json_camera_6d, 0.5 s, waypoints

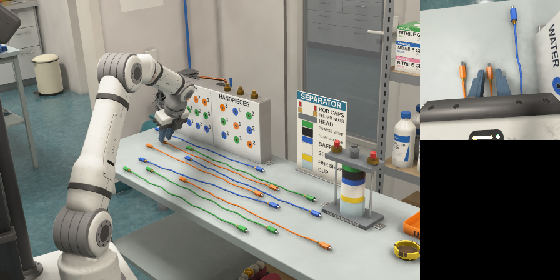R -154 -11 1929, -28 69 67, 76 -27 59, 20. Base. Camera 722, -6 -93 -37
{"arm": {"position": [-0.154, -0.011, 1.929], "rotation": [-0.589, -0.675, 0.444, 0.759, -0.273, 0.591], "gripper": 0.020}, "base": [0.000, 0.000, 0.000]}

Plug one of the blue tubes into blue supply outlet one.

{"arm": {"position": [-0.153, 0.000, 1.932], "rotation": [-0.588, -0.677, 0.443, 0.761, -0.276, 0.587], "gripper": 0.020}, "base": [0.000, 0.000, 0.000]}
